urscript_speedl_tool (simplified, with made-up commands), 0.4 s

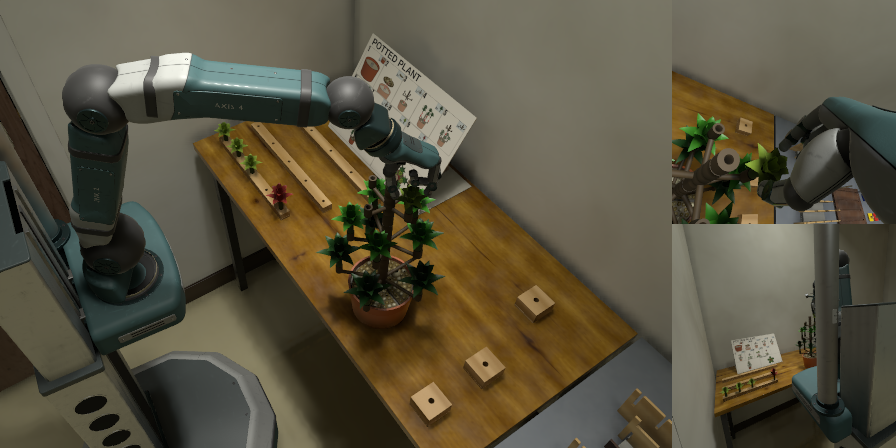R 129 785 719, 1 100 -5, 100 0 10, 26, tips 15 19 124, 15 75 125, 7 44 69. Base. Camera 1976, 0 77 64, 100 0 0

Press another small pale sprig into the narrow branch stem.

speedl(in_tool([0.000, 0.000, 0.000, 0.00, 0.00, 0.00]), a=5)
rq_move(194)
set_thumb([0.001, 0.000, 0.002])
set_index([0.000, 0.000, 0.000])
set_middle([0.000, -0.001, 0.007])
set_base([0.000, 0.000, 0.000])
